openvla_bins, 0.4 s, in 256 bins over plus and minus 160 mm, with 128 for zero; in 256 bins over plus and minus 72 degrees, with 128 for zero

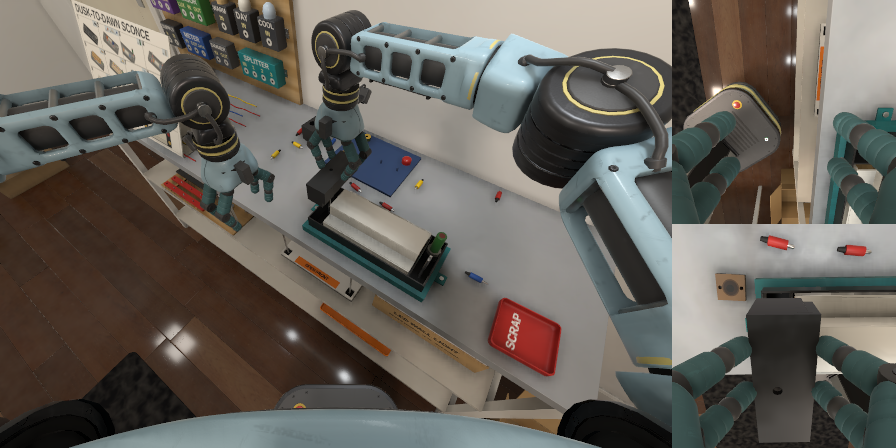R 5 -123 568, -2 60 80, 82 47 -33, 41, tips 19 -28 131, 19 29 131, -19 28 131, -19 -29 131. L -169 -34 519, 1 57 82, 58 -67 46, 66, tips 19 41 131, 19 -41 131, -19 -41 131, -19 41 131. Base. Head 0 55. Camera 1359, 0 -57 -82

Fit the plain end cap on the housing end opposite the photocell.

127 132 133 128 128 128 59 128 128 128 128 128 128 128 128 128 128 128 128 128 128 128 128 128 128 151 128 128 128 128 128 128 128 128 128 128 128 128 128 128 128 128 128
